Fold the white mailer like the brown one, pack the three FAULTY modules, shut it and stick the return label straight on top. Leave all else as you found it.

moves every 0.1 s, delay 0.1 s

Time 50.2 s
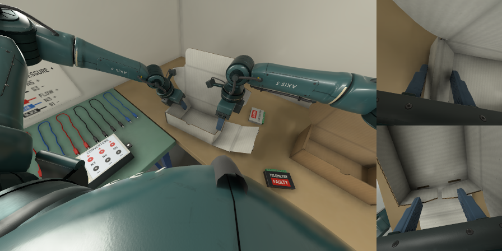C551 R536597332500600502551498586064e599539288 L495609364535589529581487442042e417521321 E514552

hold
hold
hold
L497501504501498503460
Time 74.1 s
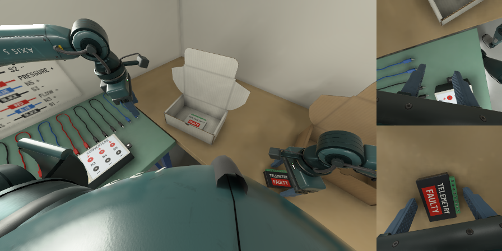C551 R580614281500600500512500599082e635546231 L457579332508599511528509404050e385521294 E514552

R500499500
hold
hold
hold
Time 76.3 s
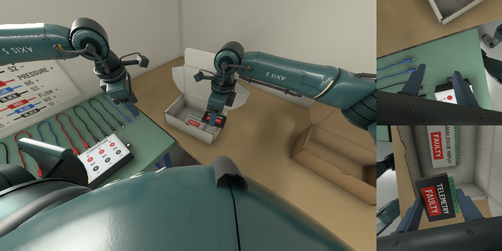C551 R525589332500600499544501590059e592540292 L457579332508599512528509404050e385521294 E514552

R465511533501506500500
R474526526501504500500
R487539515
R497543506502501500500
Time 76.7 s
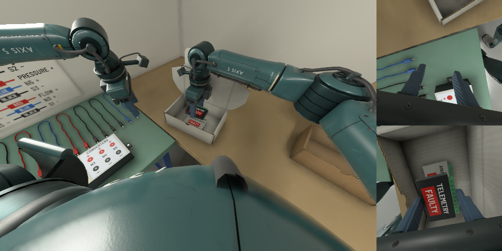C551 R511595345500600499551501586059e572541298 L457579332508599512528509404050e385521294 E514552

R502536501
R502524500
R501512500
hold
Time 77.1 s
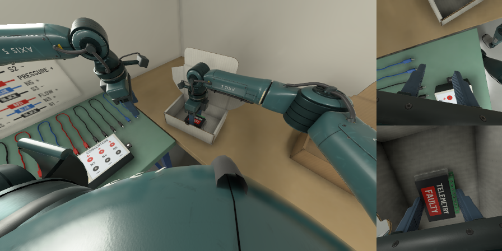C551 R511609345500600501552499585059e570549298 L457579332508599511528509404050e385521294 E514552

hold
R500491500500500500516
R501477499
R505459496500501500500
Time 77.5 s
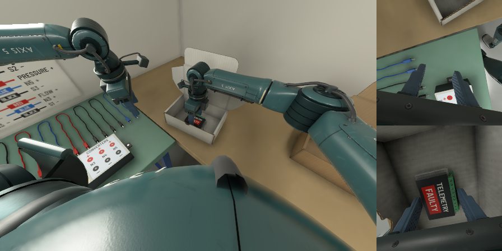C551 R511606345500600500552500585070e570548298 L457579332508599511528509404050e385521294 E514552

R512451491500502500500
R526463479499504500500
R540480467499505500500
R547490461499506500500
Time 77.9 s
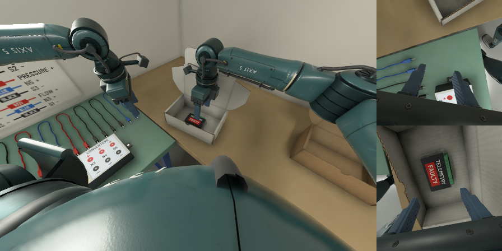C551 R519589339500600501556499583075e579540297 L457579332508599511528509404050e385521294 E514552

R548494460499507500500
R549495461499507500500
R552496465499507500500
R556496472499507500500
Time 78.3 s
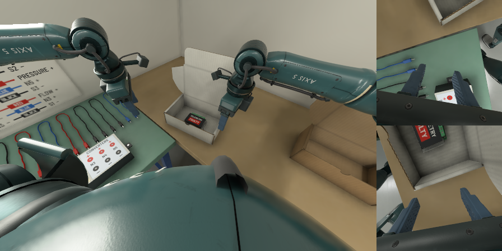C551 R540586322500600501564499577075e603539286 L457579332508599511528509404050e385521294 E514552

R559496479499507500500
R560495485499507500500e538494456
R560495487499507500500
R560495487499507500500
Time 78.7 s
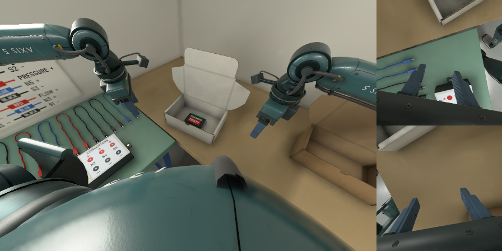C551 R565584313500600501572499570075e621538267 L457579332508599512528509404050e385521294 E514552

R556496488499506500500
R534498492
R512499497500501499500
hold
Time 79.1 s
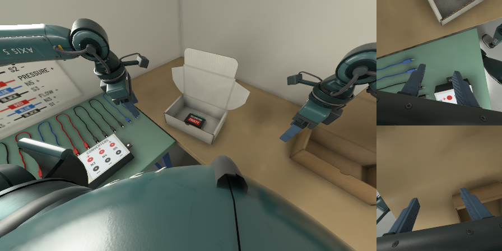C551 R584583309499600500576500565075e631537250 L456579332508599512528509404050e384521294 E514552

hold
hold
B499498500
B497494500
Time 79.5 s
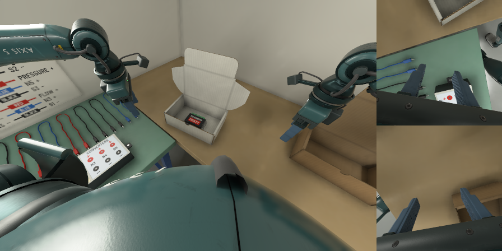C551 R584583309500600500576500565075e631537250 L457579332508599511528509404050e385521294 E514552

B494489500
B492484500
B491479500
B490476500
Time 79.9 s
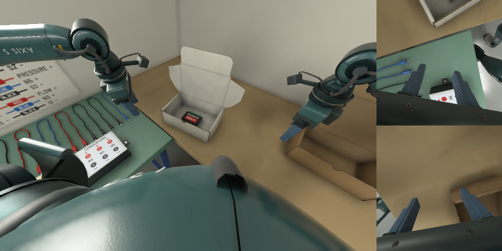C551 R584583309500600500576500565075e630537251 L457579332508599511528509404050e384521295 E514552

B488473500
B486470501
B485468501
B484466500
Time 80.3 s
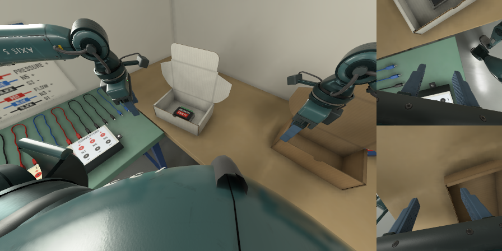C551 R584583309500600500576500565075e629537251 L457579332508599511528509404050e383521295 E514552

B483464500
B483463501
B483462501
B483463500
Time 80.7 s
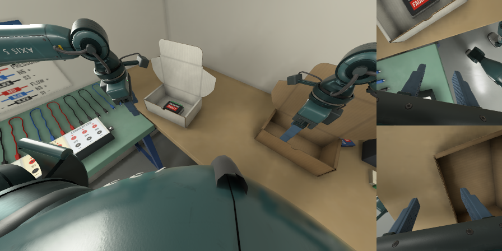C551 R584583309500600500576500565075e629537251 L457579332508599512528509404050e383521295 E514552

B483464500
R500500500 B484465500
B485468501
B486470501
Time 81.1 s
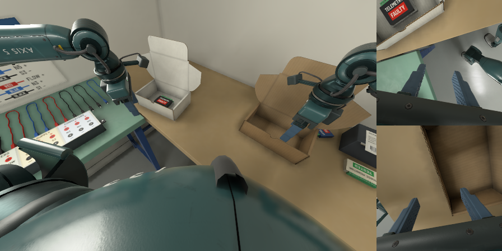C551 R584583309500600500576500565075e629537251 L457579332508599512528509404050e383521295 E514552

B488473500
B489476500
B491480500
B493485500
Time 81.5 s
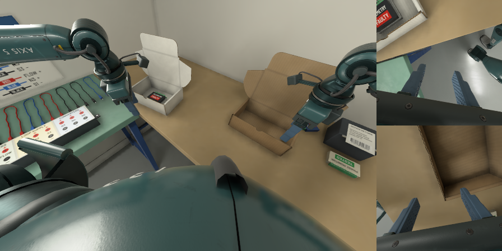C551 R584583309500600500576500565075e630537251 L456579332507599512528509404050e383521295 E514552

B495489500
B497494500
hold
hold
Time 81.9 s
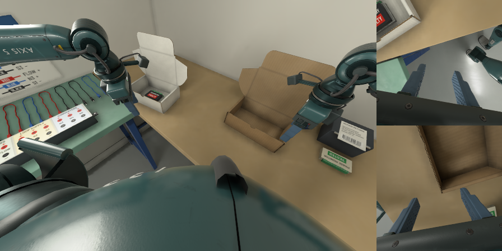C551 R584583309500600500576500565075e630537250 L456579332507599512528509404050e384521294 E514552

R525500494500509500515
R552500487500519500500
R564500484500523500500
R563500487500522500500
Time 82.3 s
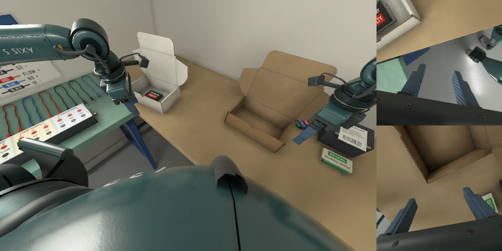C551 R598583305500600500587500550089e633538241 L457579332508599512528509404050e384521294 E514552

R561500496499520499500
R561500505499519499500
R558501519500516499500
R553501532500512499500
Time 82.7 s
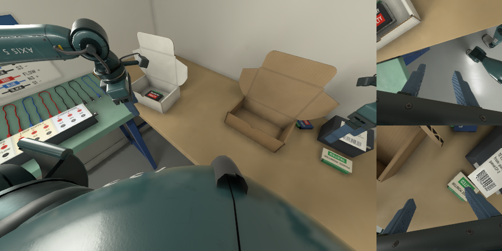C551 R625583305499600500598501522090e635538230 L457579332508599512528509404050e385521294 E514552

R546501541500509499500e493497540
R539503546501508499500e488497546
R524508548502507498500e484499549
R507514548502506498500
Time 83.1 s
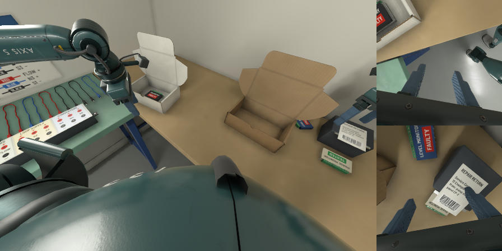C551 R644584322499600500600501507090e632537245 L457579332508599512528509404050e385521294 E514552

R492517544502504499500
R481519540503503499500
R476519537503503499500
R476517533503502499500
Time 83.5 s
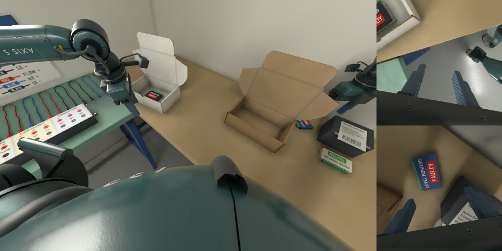C551 R640591340500600503600500500090e624540263 L457580332508599512528509404050e385521294 E514552

R485511521
R495504507
hold
hold
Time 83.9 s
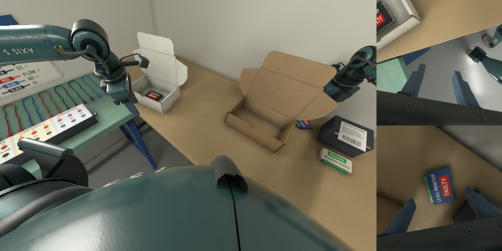C551 R635595347500600505600500499090e619542271 L457580332508599511528509404050e385521294 E514552

R499516499500501500497
R499531498
R500535497
R500530499
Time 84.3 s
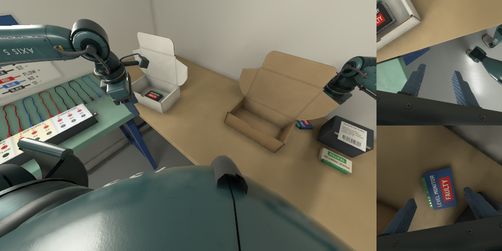C551 R635604347500600505600500498087e619545270 L457580332508599511528509404050e385521294 E514552

R500523500
R499517500
R499509500
R500502500
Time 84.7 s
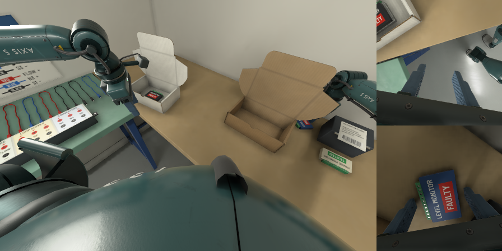C551 R635614346500600505600500498087e618549271 L457580332508599511528509404050e385521294 E514552

hold
hold
R500500500500500500464
hold
hold
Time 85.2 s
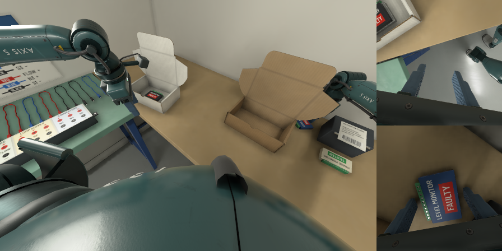C551 R635614346500600505600500498080e618550270 L457580332508599511528509404050e385521294 E514552

hold
hold
hold
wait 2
R500477500
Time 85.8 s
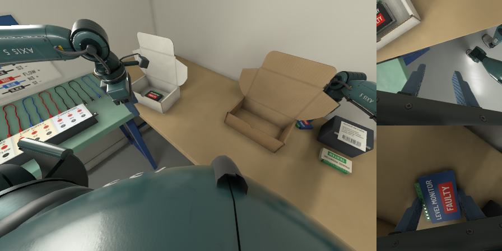C551 R635614346500600505600500498063e618550270 L457580332508599511528509404050e385521294 E514552

R500453500
R503440497
R508442491
R521458477498499501500
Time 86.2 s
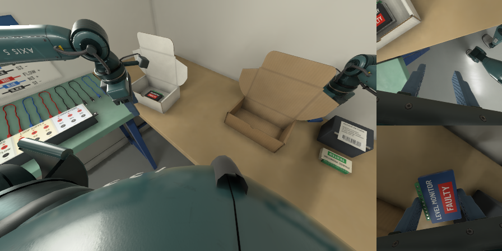C551 R635597346501600505600499498063e620543269 L457580332508599511528509404050e385521294 E514552

R532476462497498501500
R530487451496497500500
R518492446497495500500
R492496450498494500500
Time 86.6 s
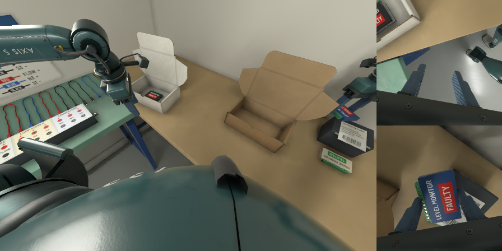C551 R646584331500600502600500501063e628537257 L457580332508599511528509404050e385521294 E514552

R470499455499494501500
R459500457499494501500
R455500457499494501500
R448500464499491501500
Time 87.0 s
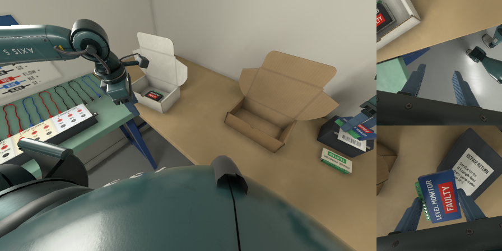C551 R637583310501600501599499510063e635538235 L457580332508599511528509404050e385521294 E514552

R443501474499488501500
R439502492499484502500
R438502508499481502500e498499527
R437502517500480501500e494499541
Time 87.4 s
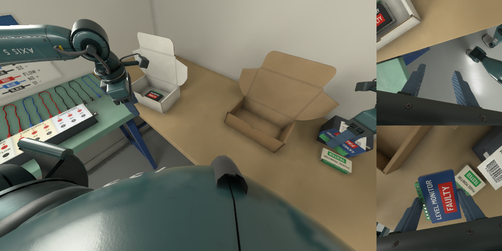C551 R614583299501600500596499527063e636538227 L457580332508599511528509404050e385521294 E514552

R437502519500480500500e491500546
R438502518500480501500e486500549
R441501518500481501500e483500548
R460501512500487501500
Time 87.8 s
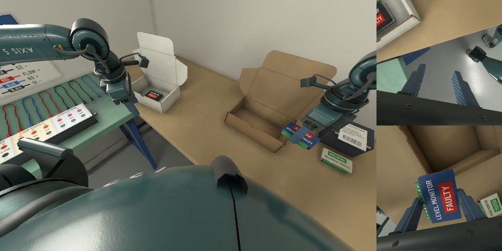C551 R587584307501600500583500555063e632538247 L457579332508599512528509404050e385521294 E514552

R484500505
hold
R501500499
hold
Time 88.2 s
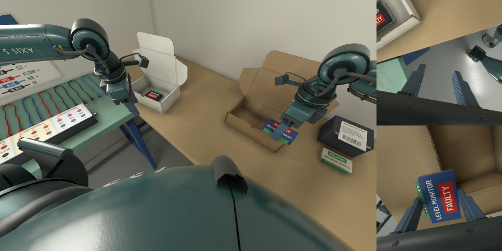C551 R577584310500600500576500564063e628538256 L457579332508599511528509404050e385521294 E514552

B501501500
B503505501
B505511502
B507516502
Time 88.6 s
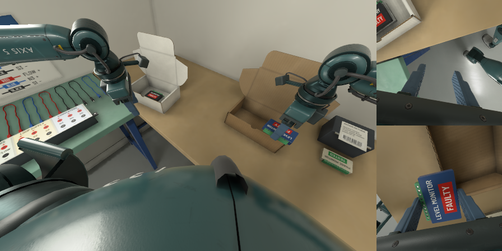C551 R577584310500600500577500564063e628538255 L456579332507599512528509404050e384521294 E514552

B509520502
B511524503
B513528504
B515530504
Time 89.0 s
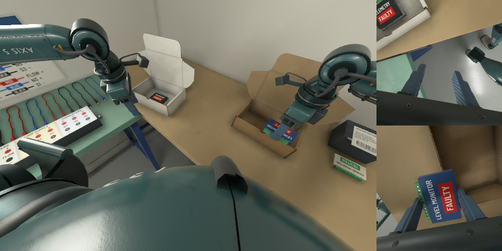C551 R577584310500600500577500564063e628538255 L456579332507599512528509404050e384521294 E514552

B516533504
B517535505
B517536505
B517537505
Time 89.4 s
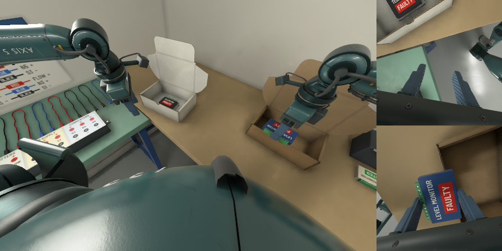C551 R577584310500600500577500564063e628538255 L457579332508599511528509404050e385521294 E514552

B517537505
R500500500 B517536505
B517535505
B516533504
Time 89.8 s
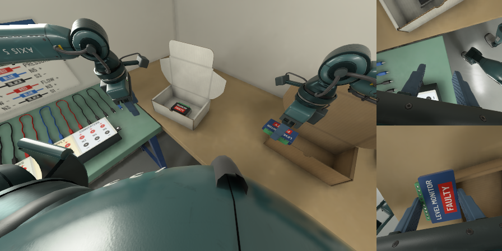C551 R577584310500600500577500564063e628538255 L457579332508599511528509404050e385521294 E514552

B515531504
B513527504
B511524504
B509520503
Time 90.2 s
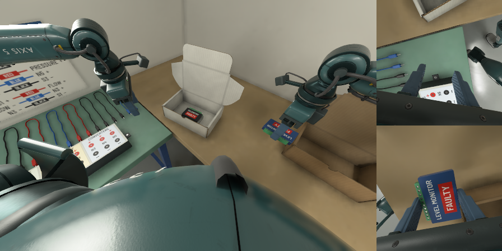C551 R577584310500600499577500564063e629538255 L457579332508599511528509404050e385521294 E514552

B508516502
B506511501
B503507501
hold
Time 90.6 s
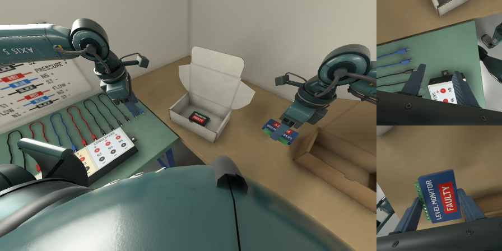C551 R577584310500600499577500564063e629538255 L457579332508599511528509404050e385521294 E514552

hold
hold
hold
hold
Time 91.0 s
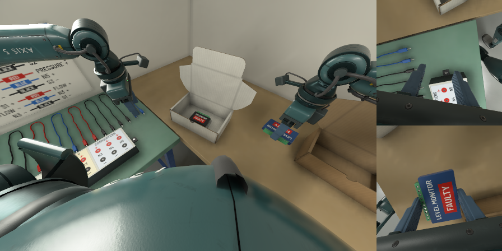C551 R577584310500600500577500564063e628538255 L457579332508599511528509404050e385521294 E514552

R476501507500497500500 L511490518499510501500
R452502513501495501500 L523481536499521503500
R444503517501494501500 L528478543499525503500
R444503516501494501500 L528478542499525503500
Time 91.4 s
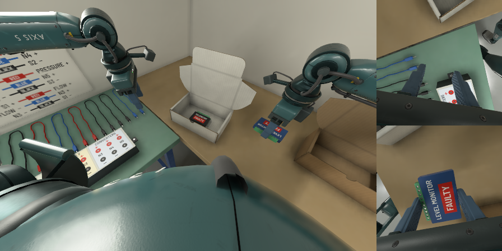C551 R567585313500600500574500567063e624538264 L461575340507599509513509401050e391516300 E514552

R445503518501494501500 L527477541499525503500e541483527
R446503523501494501500 L527477542499525503500e544485526
R451503531501494501500 L527478543499525503500e546490524
R456502537502494502500 L527480542500523504500
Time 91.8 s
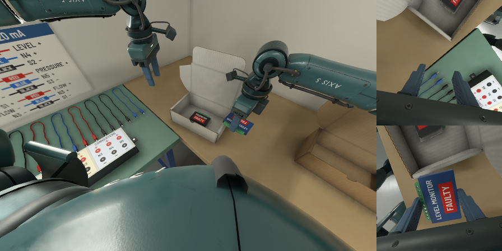C551 R543586322499600501568500574063e608539282 L474565358505600505475506403050e409509313 E514552

R459502541502494502500 L530485542500520505500
R462503542502494501500 L533491540500515506500
R469509536502495501500 L533498535500509506500
R476515529502496501500 L531503530501505506500
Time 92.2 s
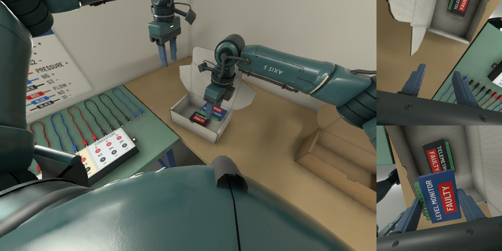C551 R524587338497600501561501579063e588540294 L487559376499600502447501415050e435508322 E514552

R483523520502497500500 L525505522502502505500
R491533511 L513503512502501503500
R498537503
R501529500
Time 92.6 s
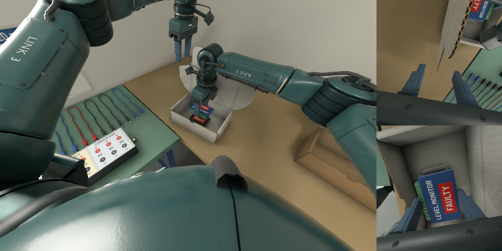C551 R516597347496600503557500582063e576544297 L498560385492600503443498418050e456513324 E514552

R501518500
R501507500
R501501500
hold
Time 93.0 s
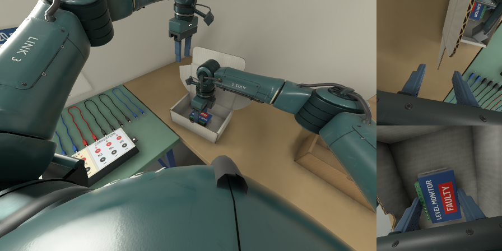C551 R516606348496600503557499582063e576548297 L498560385492600504443499418050e456513324 E514552

hold
hold
R500490500500500500516
R501477500
R504460498
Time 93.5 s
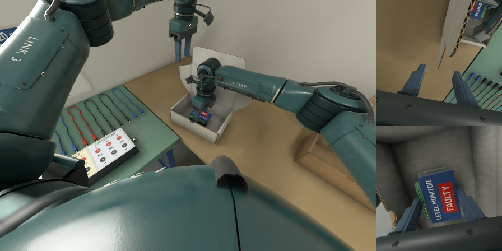C551 R516603348496600503557499582067e576548297 L498560385492600504443499418050e456513324 E514552

R511451494
R523451487499501499500
R535456481
R540461478499501498500
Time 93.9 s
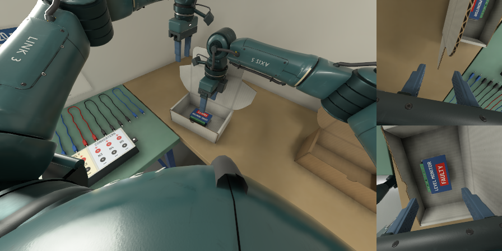C551 R524583343497600503558499582079e583538296 L498560385492600504443499418050e456513324 E514552

R541462477
R541461477499501498500
R541462478500501498500e534475476
R543466487501501502500e534474472
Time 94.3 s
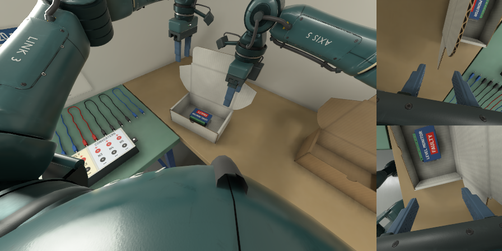C551 R542566333500600503559497581079e599530288 L498560385492600504443499418050e456513324 E514552

R545473499503500507500
R541489520507498515500
R534503535509498519500
R521506527506499513500
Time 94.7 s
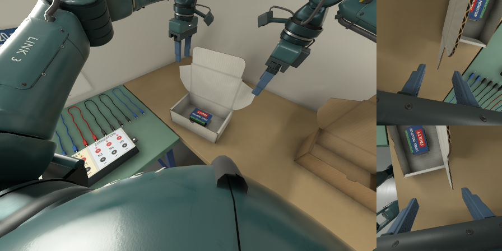C551 R560558337484598511558500582079e613526276 L498560385492600504443499418050e456513324 E514552

R506502510
hold
R499500500
R500503500500500500460 L500503500500500500480
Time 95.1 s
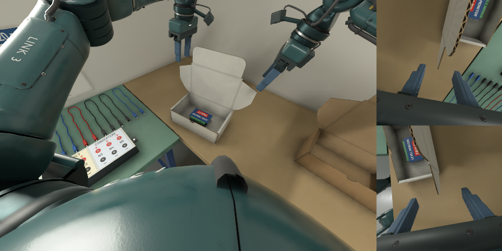C551 R563558341476596514557502582079e616530274 L498560385492600504443499418050e456513324 E514552

R495516500500500500460 L498516501500499500500
R490528500500500499460 L495529501500498500500
R491526502500499499461 L495528502
R495517502 L498517501
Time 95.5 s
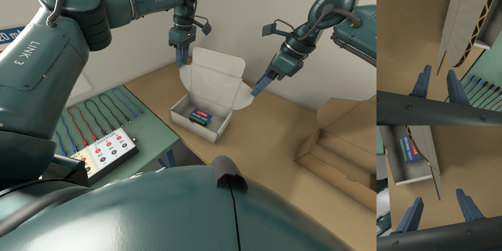C551 R560566341477596514557501582056e616532274 L496568386492600504444499417030e454515325 E514552

R498508500 L500507500
hold
hold
hold
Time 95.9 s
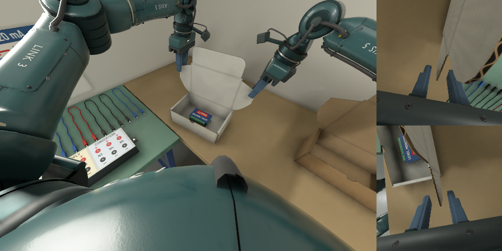C551 R559570342477596514556501583030e616535274 L496572386492600504444499417030e452517326 E514552

R500499500500500500470 L500500500500500500470
hold
hold
hold
hold
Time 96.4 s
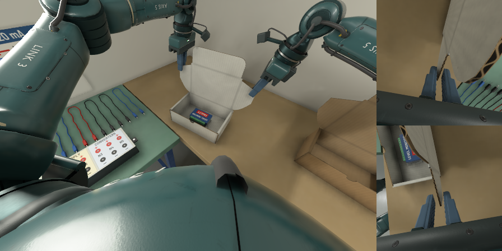C551 R559569342477596514556501583013e616534274 L496572386492600504444499417006e452517326 E514552

hold
R500500500
hold
hold
R498500497500508500504 L498500497500492500504
